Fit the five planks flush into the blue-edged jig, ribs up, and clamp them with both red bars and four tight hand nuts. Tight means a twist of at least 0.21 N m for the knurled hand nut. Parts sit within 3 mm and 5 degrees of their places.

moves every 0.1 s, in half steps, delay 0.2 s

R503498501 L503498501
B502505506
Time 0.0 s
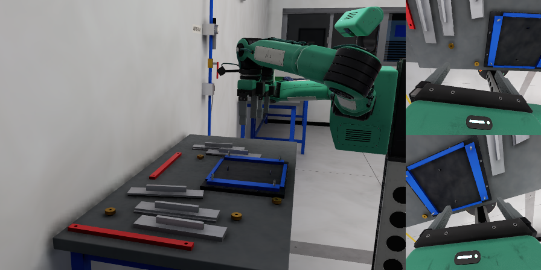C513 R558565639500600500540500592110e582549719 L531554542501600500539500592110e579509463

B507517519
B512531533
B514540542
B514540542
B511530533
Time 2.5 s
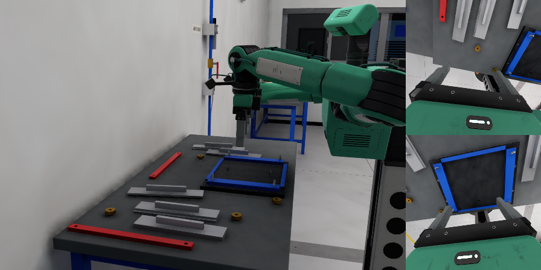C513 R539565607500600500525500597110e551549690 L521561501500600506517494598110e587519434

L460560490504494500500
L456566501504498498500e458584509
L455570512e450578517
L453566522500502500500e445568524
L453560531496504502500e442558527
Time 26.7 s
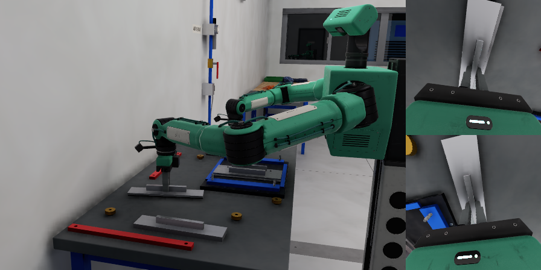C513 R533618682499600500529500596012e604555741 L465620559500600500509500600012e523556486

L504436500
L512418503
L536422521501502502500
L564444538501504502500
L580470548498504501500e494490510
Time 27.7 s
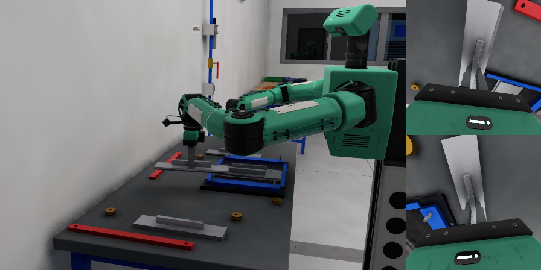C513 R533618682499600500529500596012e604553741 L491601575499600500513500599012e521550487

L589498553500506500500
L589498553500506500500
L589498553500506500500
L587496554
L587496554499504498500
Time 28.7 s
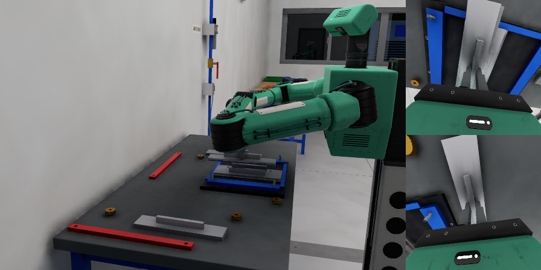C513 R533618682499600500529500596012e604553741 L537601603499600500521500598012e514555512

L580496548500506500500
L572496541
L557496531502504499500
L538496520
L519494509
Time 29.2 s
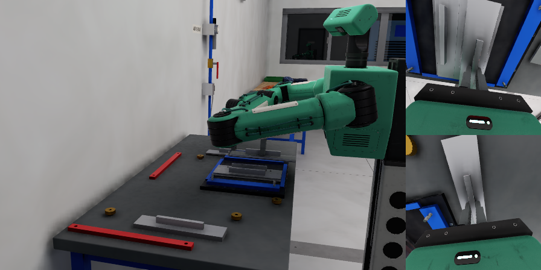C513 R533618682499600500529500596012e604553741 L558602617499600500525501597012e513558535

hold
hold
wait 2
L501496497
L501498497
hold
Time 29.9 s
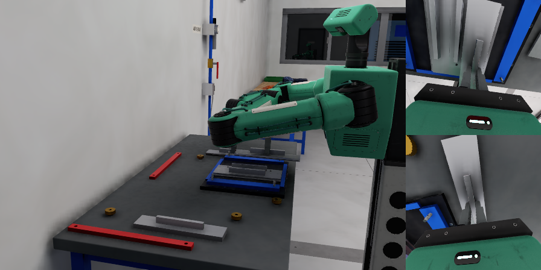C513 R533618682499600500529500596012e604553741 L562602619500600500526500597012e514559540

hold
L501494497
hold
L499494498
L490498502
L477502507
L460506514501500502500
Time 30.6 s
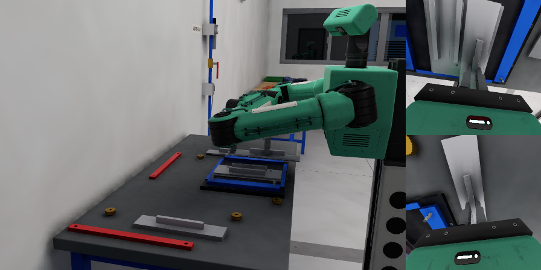C513 R533618682499600500529500596012e604553741 L561602619500600500526500597012e514559540

L449510518
L447518518499498503500
L452524516
L471526509501500502500
L492524502
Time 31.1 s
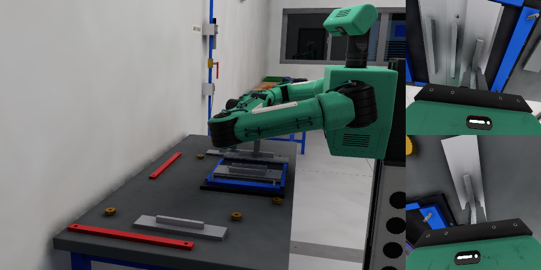C513 R533618682499600500529500596012e604553741 L549607624498600500525501597012e514560538

L501518497e501506497
L503510496e500500500
L501504497
L504502498
L505498497
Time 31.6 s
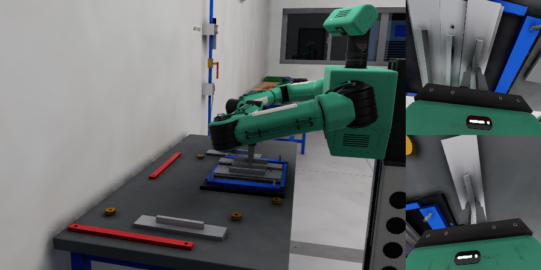C513 R533618682499600500529500596012e604553741 L546613625498600500525500597012e514562538

L508496494
L506498495499500498500
L503500496498500496500
L503502496500500496500
L502502495501500497500
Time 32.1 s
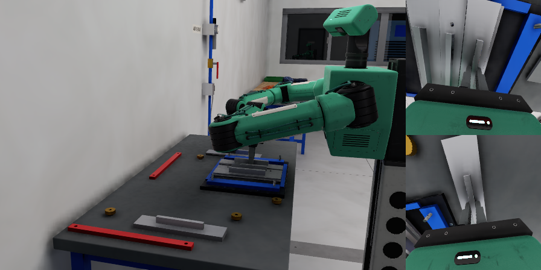C513 R533618682499600500529500596012e604553741 L547615624499600500525501597012e515563537

L499500494
L497496495
hold
hold
R502480499 L500500496499500498518
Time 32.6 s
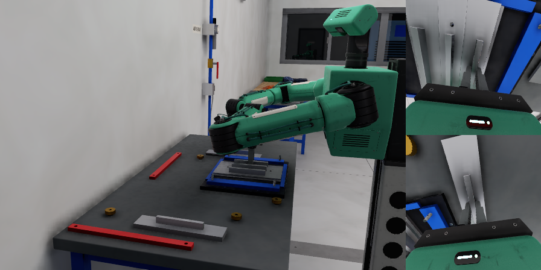C513 R533618682499600500529500596012e604553741 L546616624500600500525500597012e515564536

R501460497 L500498496
R503430492500500500500 L501482497500500500500
R509412482 L502464495
R525424455 L497448479
R542450425 L487442458
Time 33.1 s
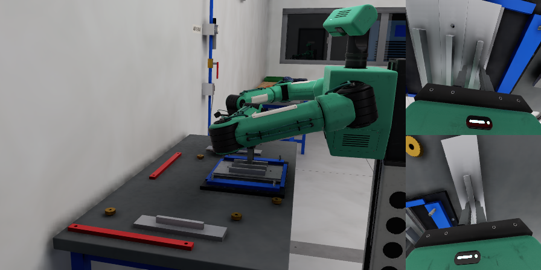C513 R534609681500600500529500596012e604549742 L546613624501600500525500597030e514562536

R550474408500498500500 L477458431
R551488403 L467478412500500500503
R553496402499496498500e446506470 L463492403e508484395
R554496404e441506464 L464498400498502501500
R554496404e436510457 L465500402
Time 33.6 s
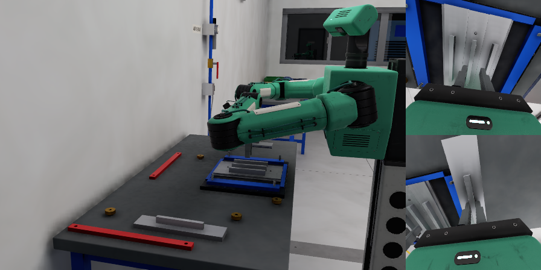C513 R544600663499600500529500596012e596549739 L541603610501600500525500597033e513557521

R554498404500498500500e430512451 L465498402
R552496409 L465498402500500500500
R548496418499496498500 L465500402500500500504
R537496438 L463500403
R525496459 L464500404
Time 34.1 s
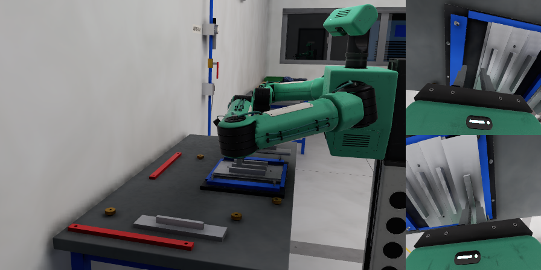C513 R558600637500600501527500596012e579552726 L530603583500600500526500596033e520554491

R513496481 L465498406498502501500
L464498404
L464498404e562480425
L464498404500500500503e564480430
L465498406e563482437
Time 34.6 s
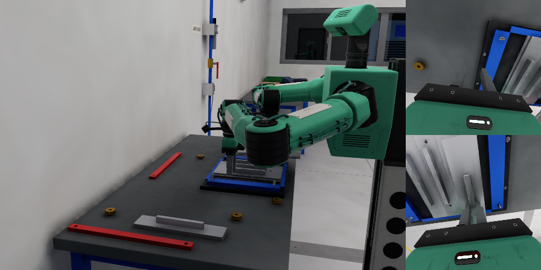C513 R563601627501600500526500597012e571554718 L519603556500600500527500596037e536551465

L466500403e562482444
L464500404
R503494501 L465498406499502503500
L465498406
L465498406500500500504
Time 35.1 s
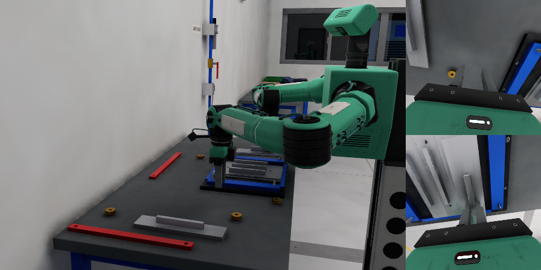C513 R563601627501600500526500597012e571554718 L507604526501600500528500596040e557545445

L464498404500500500500
L465498406
L467498412
L470496421
L479496441
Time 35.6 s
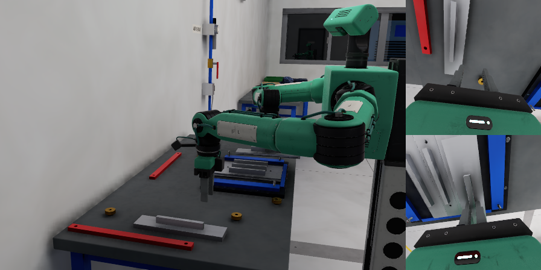C513 R563601627501600500526500597012e571554718 L498604502500600501529499596044e567542439

L486498460
L493498481
hold
hold
hold
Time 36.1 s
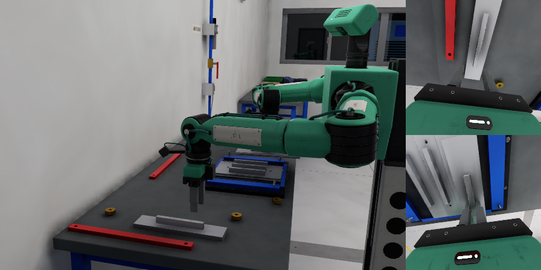C513 R563601627501600500526500597012e571554719 L492604487500600500529500596044e571541438

hold
hold
L504496505
R504496503
hold
hold
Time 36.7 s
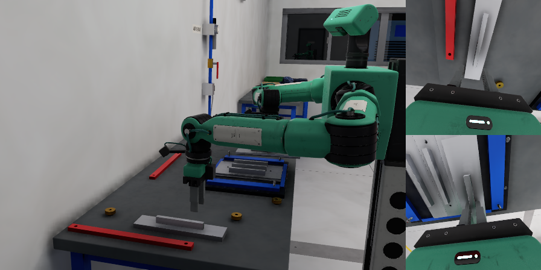C513 R563601627501600500526500597012e571554719 L492604488500600500529500596044e571541438

hold
R491498509 L492504506
R477500517499500503500 L479514512
R463506529500500504500 L463524520500502500500
R452510538501502506500 L453534522500502500497e450510526
R450516539 L458542520498500501507e455512526
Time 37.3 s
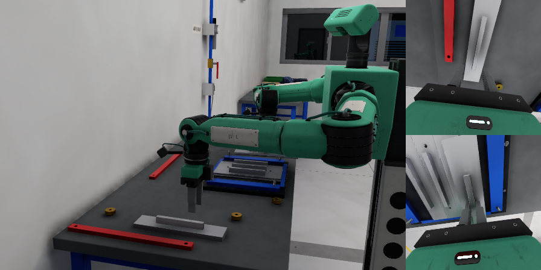C513 R560602629500600500525500597012e574554722 L489606489500600500529500596044e566543440

R456522534500500504500 L469542514499500503496
R478524519 L486540509
R496524506 L497530504501500502485
R503518501 L503514501
R503510501 L503502501500500500478
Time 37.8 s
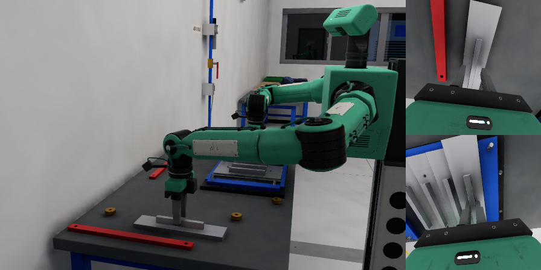C513 R549608637496600500526501597012e579556726 L480617493500600500529500596036e558546444

R504504505
R504502509
R504502509
R504502505
R508502503 L503496501
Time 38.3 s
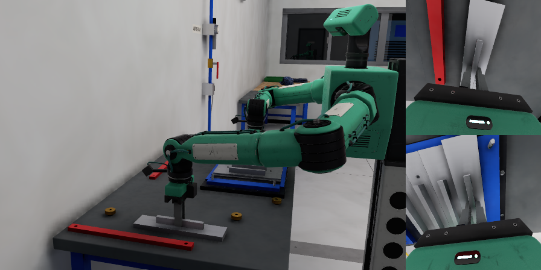C513 R549612638496600500526501597012e580558726 L480619493500600500529500596012e558547445

R510500502
R508498503501500497500
R506500504
R504502503500500496500
R504504503500500496500
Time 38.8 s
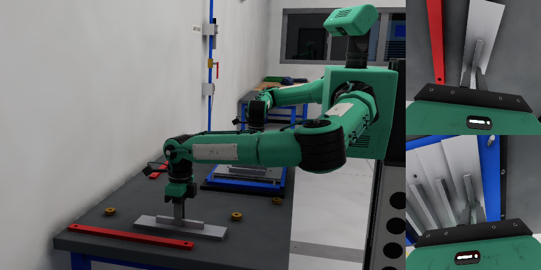C513 R550613638496600500526501596012e581559726 L480619493500600500529500596012e558547445

R502500504
R501498502
hold
R501498502
hold
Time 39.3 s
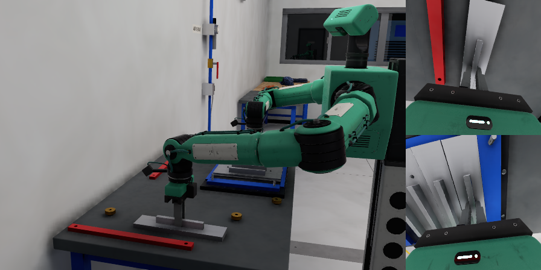C513 R550615638499600500526501596012e580560726 L480619493500600500529500596012e558547445

hold
R501502502498500501518 L503480501
R501498502 L504462503
R504484503 L504434505
R502464504500498500500e494476501 L510414511
R481446507500486500500e489464501 L529420533
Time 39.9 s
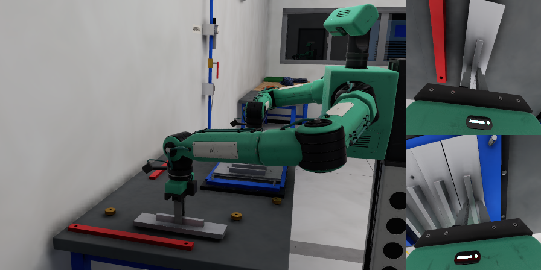C513 R549615638499600500526501596030e580560726 L480616493500600500529500596012e558546444

R457440512500472500506e485460496 L549442557
R427460519500458500500 L561470573
R405484525501446502503 L564488580500498500500
R397496526501440502500 L565496582
R397500526501438502504 L567496581
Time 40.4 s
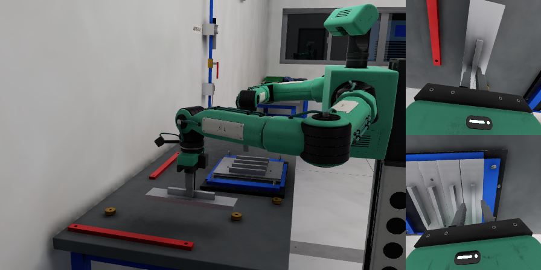C513 R537603641499600499501501600039e577551725 L491601506500600500529500596012e560543443

R399502525501438502500 L567496581500500500500
R397502526501438502504e468488469 L567496581e469504519
R397502526501438502500e462486462 L568496583e462504527
R396502527501438502504 L568496583e457508531
R397504526501438502500 L568496583
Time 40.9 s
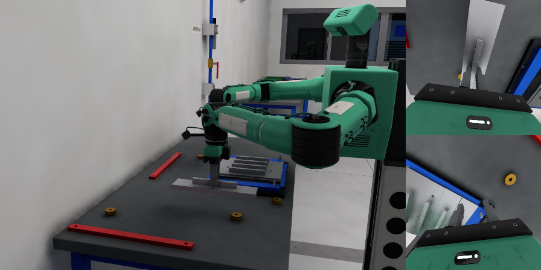C513 R508603648500600499445501584047e568548717 L508601528499600500528501596012e553545448

R398502528501440502503 L567496581500498500500
R404502525501442502500 L567496581
R414502523502448504500 L567496581
R433500518502460504500 L567496581
R457500512501472502500 L567496581e437516578
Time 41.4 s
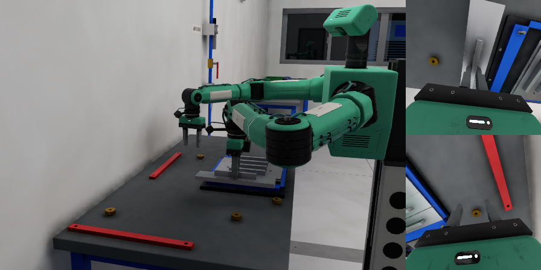C513 R482604655501600499411501545054e560547706 L524601548499600499527501596012e542548457

R480500505501486502500 L568496583e436514590
R497500504501496502504 L567496581500498500500e439514595
L562496575
R503498501501500502497 L556496567
L544496550
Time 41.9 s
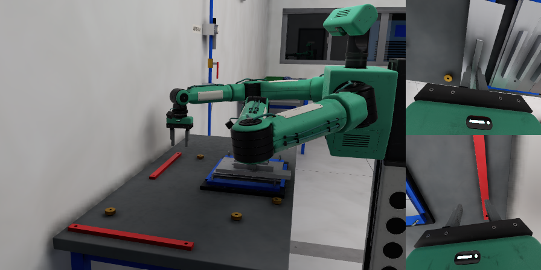C513 R471604657500600500403500524058e555547698 L542602570499600499526501597012e525553480

L529496533
L516496515502500499500
L506494504
hold
hold
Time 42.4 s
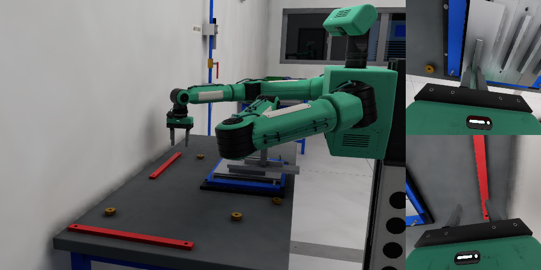C513 R471604658500600500403500524055e555547699 L552602582500600500526500597012e518556497

hold
L503496501
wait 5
L502496499
hold
hold
hold
